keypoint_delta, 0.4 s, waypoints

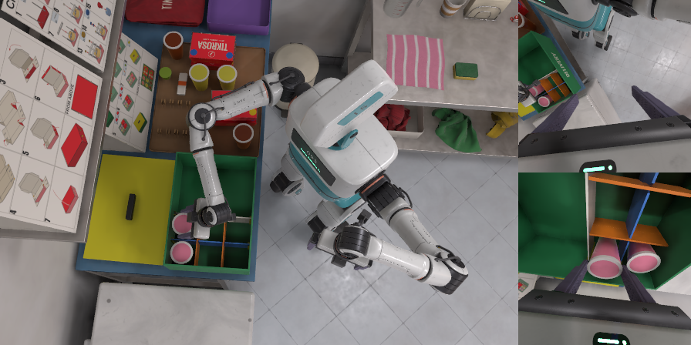R -221 1685 318, -53 85 3, -6 0 -100, 78. L 244 1341 167, 0 100 0, 92 0 -39, 128. Base. Camera 1836, 3 96 29, 100 -3 0

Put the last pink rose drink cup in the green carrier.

R501531500501500514499499484 L500500500 B500500500
